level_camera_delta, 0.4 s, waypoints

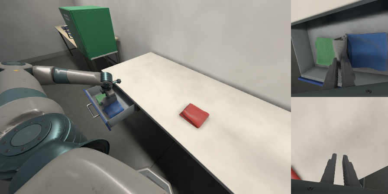R 592 364 107, 0 100 0, 6 0 -100, 18. L -310 572 558, -30 89 33, 60 45 -66, 9. Base. Head 32 46. Camera 1366, 0 72 69, 100 0 0

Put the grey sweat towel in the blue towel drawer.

R500500500500500500500 L539542458499500499496
